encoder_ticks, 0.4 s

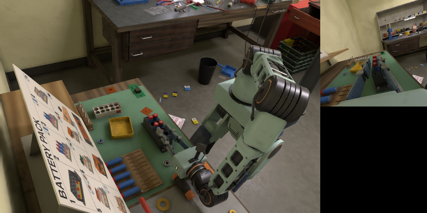R joints -45 68 -11 106 -48 86 -13, 378 -38 90, -1 -100 -2, -100 1 0, 24. Torso joints 370. Base. Camera 790 469 795, -44 -60 -67, -85 51 11
1537,2816,1918,3249,1503,3025,1904,24,370,0,0,2048

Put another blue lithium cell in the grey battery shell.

1536,2811,1917,3253,1502,3026,1903,24,371,0,0,2048
